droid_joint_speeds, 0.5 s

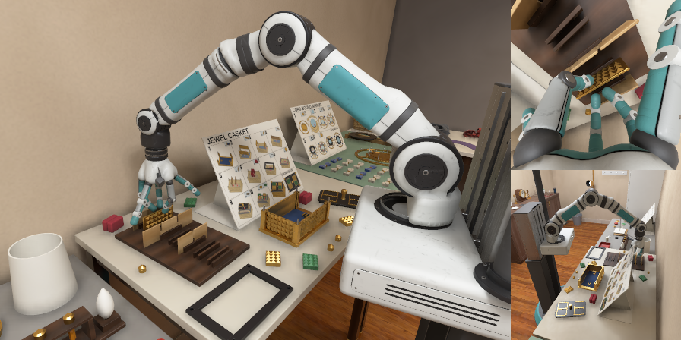R joints 0 48 78 0 54 12, 699 -5 82, 0 0 -100, 98 -21 0, 22, tips 0 -19 147, 113 -37 129, 11 15 147, -11 15 146, -113 -37 129. Torso joints 665. Base. Camera 144 663 518, 35 -87 -35, -92 -38 5

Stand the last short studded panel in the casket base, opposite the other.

[0.00, 0.05, 0.00, 0.00, -0.06, 0.00, 0.86, 0.000, 0.000, 0.000, 0.000, 0.000, 0.000, 0.000, 0.000, 0.000, 0.000, 0.000, 0.000, 0.000, 0.000, 0.000, 0.000, 0.000, 0.000, 0.000]
